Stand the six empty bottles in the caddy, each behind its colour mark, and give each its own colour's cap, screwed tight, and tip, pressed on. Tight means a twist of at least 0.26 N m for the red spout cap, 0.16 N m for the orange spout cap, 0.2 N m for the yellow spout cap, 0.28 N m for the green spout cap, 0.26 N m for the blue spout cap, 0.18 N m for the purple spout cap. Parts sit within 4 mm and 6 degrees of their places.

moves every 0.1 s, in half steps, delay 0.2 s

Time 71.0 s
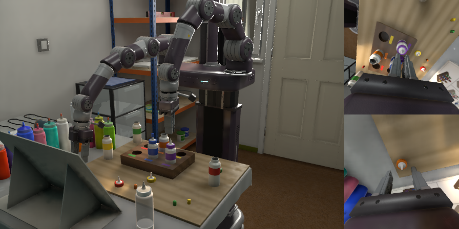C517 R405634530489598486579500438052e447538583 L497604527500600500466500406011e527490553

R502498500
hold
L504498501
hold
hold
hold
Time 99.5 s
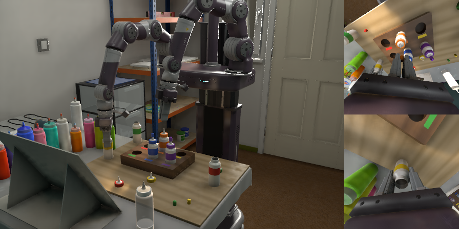C517 R428630559500600500512500401040e450513586 L490601554483598492541500409011e530483572

hold
hold
L502514502
L500530502500502502500
L498530502
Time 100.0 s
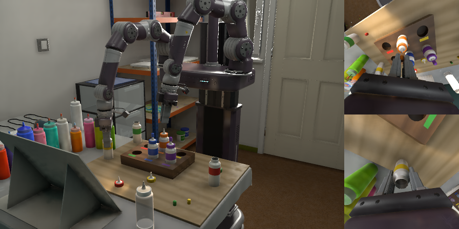C517 R428630559500600500512500401040e450513586 L490604556483598493540500408011e528485572

L500524502
L502518502
L504514503
L502512500
L502514500
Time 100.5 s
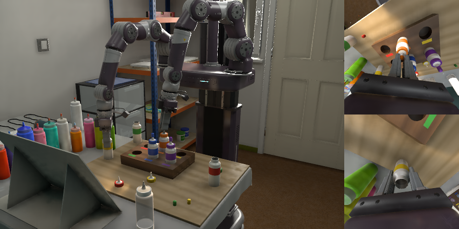C517 R428630559500600500512500401040e450513586 L489612556482598493539500408011e525491571

hold
hold
hold
L504498503
L504486503
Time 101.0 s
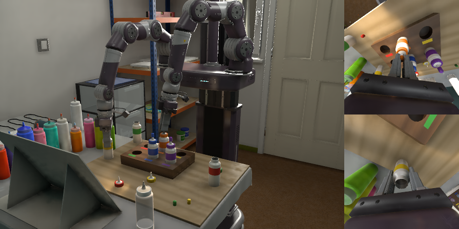C517 R428630559500600500512500401040e450513586 L489612556481598492539500408011e524492571

L502484502
hold
hold
hold
hold
